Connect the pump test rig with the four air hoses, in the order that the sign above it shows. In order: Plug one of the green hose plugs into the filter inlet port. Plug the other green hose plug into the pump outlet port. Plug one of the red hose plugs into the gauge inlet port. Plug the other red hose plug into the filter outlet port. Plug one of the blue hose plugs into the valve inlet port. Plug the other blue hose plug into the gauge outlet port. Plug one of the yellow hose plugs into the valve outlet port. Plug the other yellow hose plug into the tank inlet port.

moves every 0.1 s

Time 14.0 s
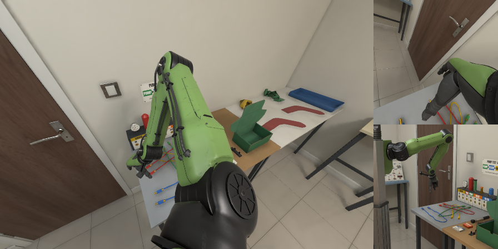C540 R442642328501600500407501535072t515488623i515605624m506544574r490540566e490531350 E431540

R499524499e499522500
R499525500e499522500
R500525500e500523500
R500524499e500523500
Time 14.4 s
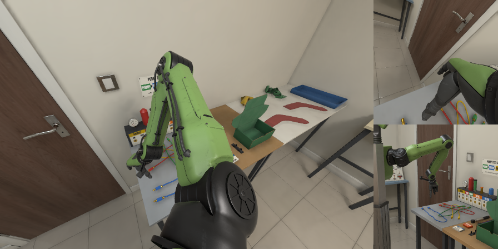C540 R442642328501600500406501535072t515488623i515605624m506544574r490540566e490531350 E431540

R500523499e500523500
R499524499e500522500
R500523499e501523500
R500521500e505523501
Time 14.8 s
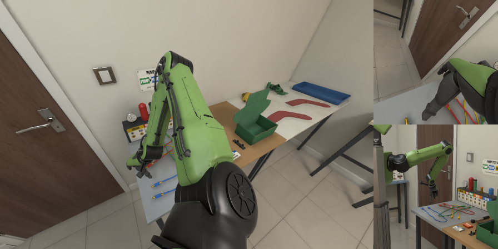C540 R442642328501600500406501535072t515488623i515605624m506544574r490540566e491531350 E431540

R500516500e508521502
R500510500e505513501
R500505499e501506500
hold
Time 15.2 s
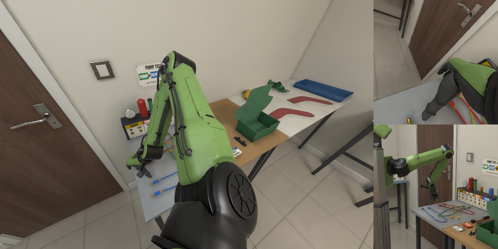C540 R442641328500600500406500535072t515488623i515605624m506544574r490540566e492531350 E431540

hold
hold
hold
hold
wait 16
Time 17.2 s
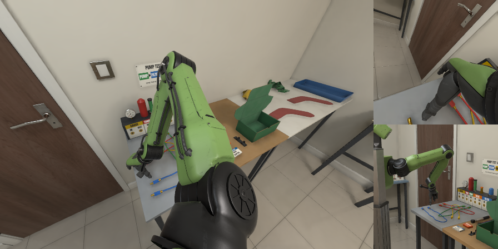C540 R442641328500600500406500535072t515488623i515605624m506544574r490540566e492531350 E431540

R495499511502496501500t500505502i500489502
R491498523504491502500t500512501i500483498
R488498536505486502500i500485496
R489499545506482502500t500511499i500487487
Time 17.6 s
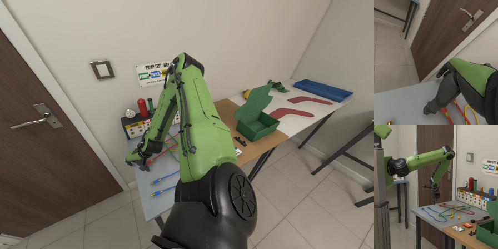C540 R439640337498600504403497524053t515498624i515588622m506544574r490540566e500533352 E431540

R492499551508479502500t500510494i501488485
R498499553509478503500t500512487i501489489
R504499553509477503500t500511484i501490495
R510499552510477503500t501511488i501494499
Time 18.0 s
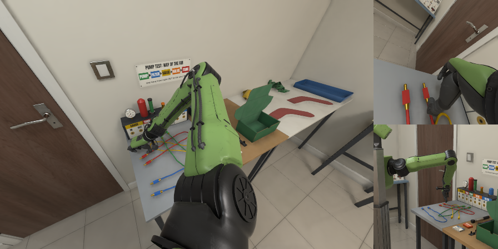C540 R437640356492599513400493496033t516511615i516575608m506544574r490540566e515540355 E431540

R516500551511478503500t501511494i501495500
R521500549512479504500t501510498i500496500
R526500548514479504500t500503500i500497500
R529500544514480504500i500498500
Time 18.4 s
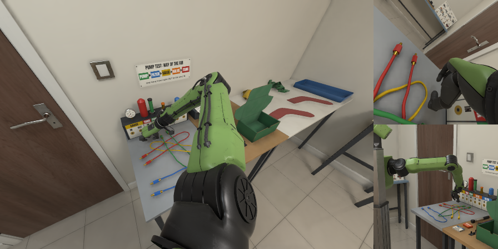C540 R443639379480595525408491463017t517524606i517568608m506544574r490540566e524548355 E431540

R527500536513484503500t500501500
R522500527511488502500t501503500
R512500515t500502499i500497499r500500499
R504500505502498500500t501507497i502492496m500500498r500500497
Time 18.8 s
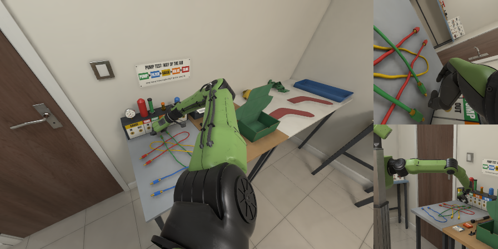C540 R453639394469588536418495443014t517526607i517566608m506544574r490540566e528552354 E431540

Rt500502499i500498499m500500501r500500499
Rt500500501i499503501m500500501r500500501
R499499499
R499495499e499495500
